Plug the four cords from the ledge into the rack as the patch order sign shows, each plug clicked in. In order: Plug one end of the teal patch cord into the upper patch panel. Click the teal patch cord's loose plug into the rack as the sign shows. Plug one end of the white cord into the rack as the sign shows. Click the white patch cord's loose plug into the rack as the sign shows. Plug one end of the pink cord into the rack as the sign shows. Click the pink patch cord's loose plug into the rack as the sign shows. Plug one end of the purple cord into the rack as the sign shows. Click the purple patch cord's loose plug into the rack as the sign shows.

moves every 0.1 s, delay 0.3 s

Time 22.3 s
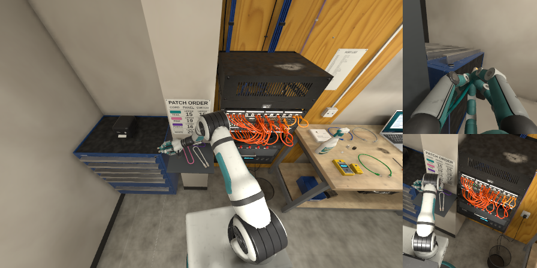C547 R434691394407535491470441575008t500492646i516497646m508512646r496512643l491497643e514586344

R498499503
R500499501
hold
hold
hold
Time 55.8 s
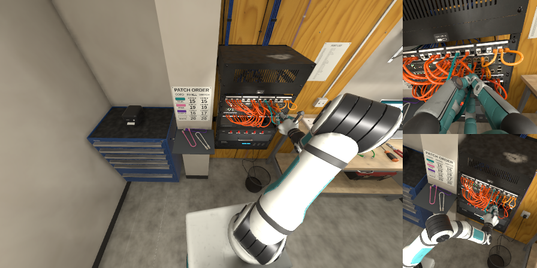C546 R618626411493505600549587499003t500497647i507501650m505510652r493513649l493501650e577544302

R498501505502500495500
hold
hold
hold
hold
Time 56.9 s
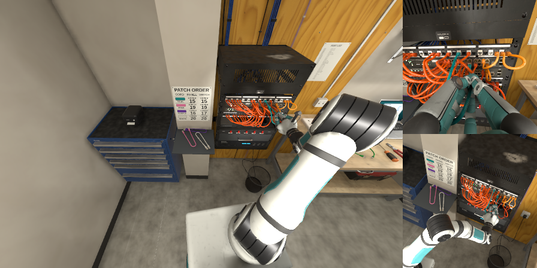C546 R618626412492503600556583502003t500497647i507501650m505510652r493513649l493501650e578546304

hold
hold
R500501500
hold
hold
hold
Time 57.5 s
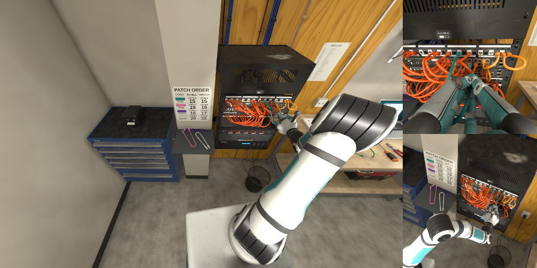C546 R617627412492504600557582502003t500497647i507501650m505510652r493513649l493501650e577545304

R500499500
R501499501
hold
hold
hold
hold
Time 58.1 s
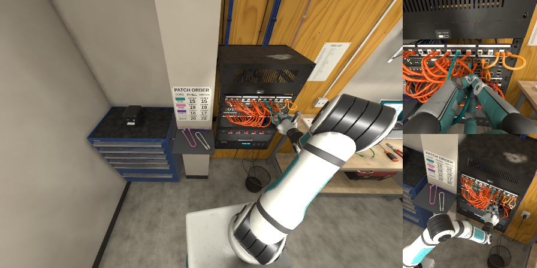C546 R618627412492504600557582502003t500497647i507501650m505510652r493513649l493501650e578546304

R500499501
hold
hold
R499499500
hold
hold
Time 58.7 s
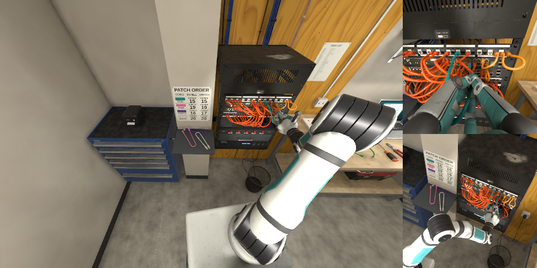C546 R618627413492504600557582502003t500497647i507501650m505510652r493513649l493501650e578546304

R499498500
hold
hold
hold
hold
R498499500
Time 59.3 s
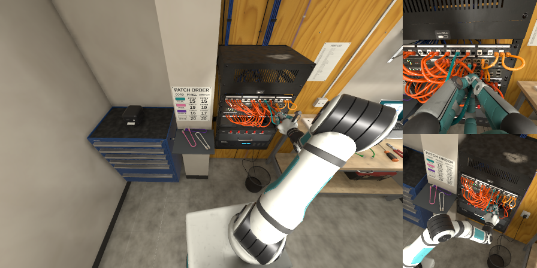C546 R618627413492504600557582502003t500497647i507501650m505510652r493513649l493501650e578546304

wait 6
R499499501
hold
hold
R499499501
R500499501
R500498501
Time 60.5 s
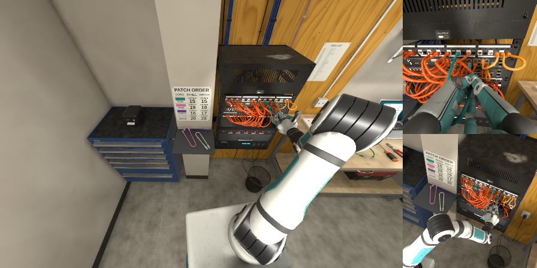C546 R618627413492504600557582502003t500497647i507501650m505510652r493513649l493501650e578546304

hold
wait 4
R500499501
R499499502501500499500
R496502502503502499500
R493505501505504500500
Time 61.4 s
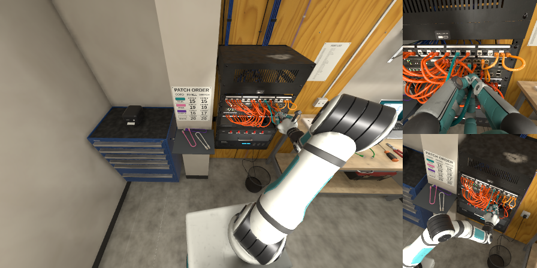C546 R618626413492504600557582501003t500497647i507501650m505510652r493513649l493501650e578546304

R492506501506505500500
R492506501506506500500
R492506502505506500500
R493506502505504500500
R496503503503502500500
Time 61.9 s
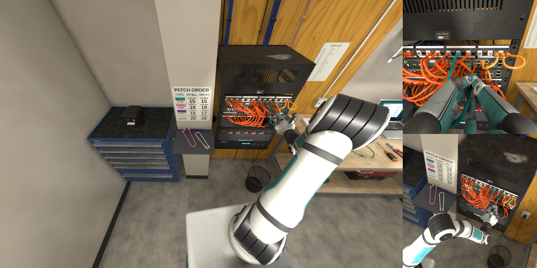C546 R617628413497498600558582504003t500497647i507501650m505510652r493513649l493501650e578547306

hold
hold
hold
hold
hold
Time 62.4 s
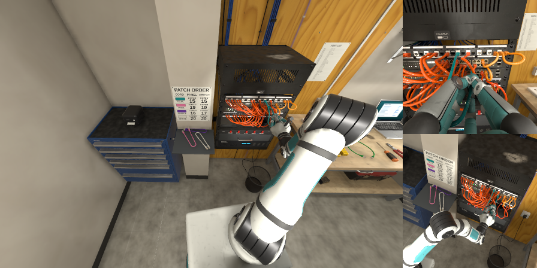C546 R615630413504492600558582505003t500497647i507501650m506510652r493513649l493501650e578549310

hold
R498500502499498499500
R498500502497496499500
R499500502495492500500
R499501502494490500500
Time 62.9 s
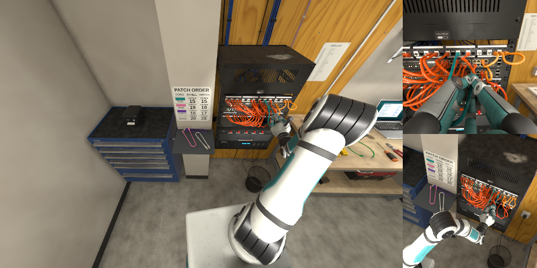C546 R615630413504492600558581505003t500497647i507501650m506510652r493513649l493501650e578549310

R499501503495493500500
hold
R499500504
hold
hold
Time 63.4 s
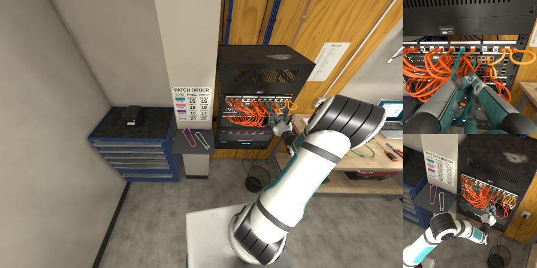C546 R614631413492500600557582504003t500497647i507501650m505510652r493513649l493501650e579548307

hold
hold
hold
hold
hold
